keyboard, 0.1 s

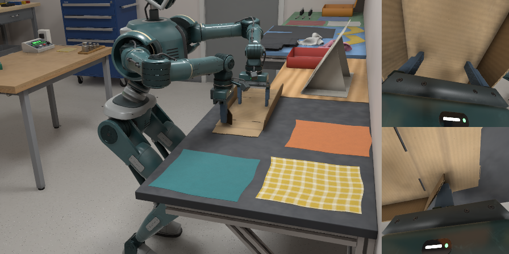R 100 554 1445, 0 100 0, -33 0 -94, 0. L 234 563 1653, 0 100 0, -94 0 35, 100. Base. Camera 1358, -1 37 93, 100 4 0

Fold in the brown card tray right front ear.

R> d8 w4
